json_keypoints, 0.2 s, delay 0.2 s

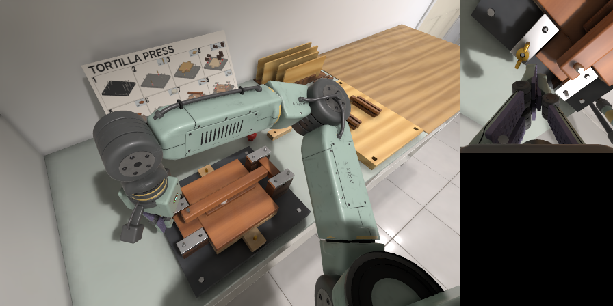R 474 288 980, 0 0 -100, -45 -89 0, 0. Base. Camera 261 218 1444, 60 -19 -78, -26 -96 3
{"arm": {"points": [473.6, 288.0, 1100.4, 478.3, 296.5, 980.4, 469.3, 278.7, 980.4]}, "base": [0.0, 0.0, 0.000]}

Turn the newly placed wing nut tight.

{"arm": {"points": [496.3, 312.9, 1098.5, 501.0, 321.7, 978.5, 491.8, 303.6, 978.5]}, "base": [0.1, 0.0, 0.000]}
